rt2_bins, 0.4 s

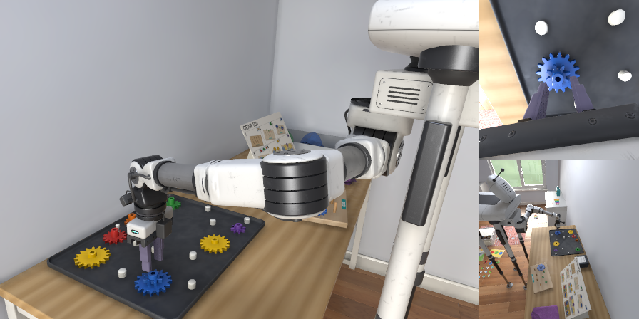R 602 340 70, -1 0 -100, 27 -96 0, 36. Base. Camera 59 761 553, 56 -77 -32, -80 -60 5

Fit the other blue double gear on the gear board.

0 128 129 123 128 128 128 172 128 128 128
